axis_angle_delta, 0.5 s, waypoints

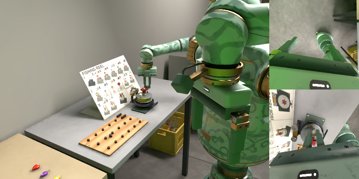R 189 -586 127, 1 -1 -100, -94 34 -1, 15. L 390 372 401, 0 0 -100, 0 -100 0, 110. Base. Camera 639 707 670, -25 -89 -38, -96 29 -4

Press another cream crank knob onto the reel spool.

right position: 0.0 0.1 -1.3; rotation: 0.96 0.29 0.00 0.5; gripper: 0.6
base: 0.0 0.0 0.0
